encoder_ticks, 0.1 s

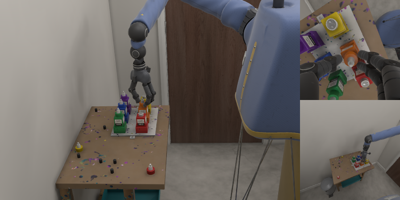R joints 113 45 -122 125 -69 5 18, 616 -242 123, 0 0 -100, -85 53 0, 35, tips 0 -29 176, 15 28 178, -15 28 178. Torso joints 723. Base. Camera 412 1325 946, 9 -88 -46, -100 -7 -6
3335,2560,663,3473,1264,2103,2257,35,0,-29,176,15,28,178,-15,28,178,723,0,0,2048

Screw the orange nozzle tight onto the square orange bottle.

3342,2554,652,3474,1273,2102,1989,34,0,-29,176,15,27,178,-15,27,178,724,0,0,2048
